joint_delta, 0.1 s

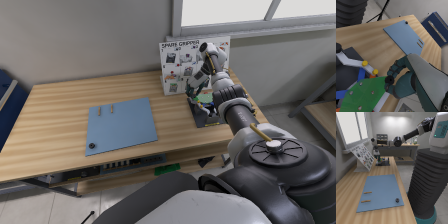R joints 46 36 44 60 -107 -105, 466 -465 889, 0 0 -100, 5 100 0, 19, tips 16 29 124, 23 63 125, 7 64 125, -10 40 63, -21 39 57. Torso joints 400. Base. Head -31 53. Camera 61 -44 1493, 51 -31 -80, -52 -85 0

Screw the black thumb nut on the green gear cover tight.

R387546653605590698484t500513496i499493498m499493498r500500497l501500498 B500500500 E500500
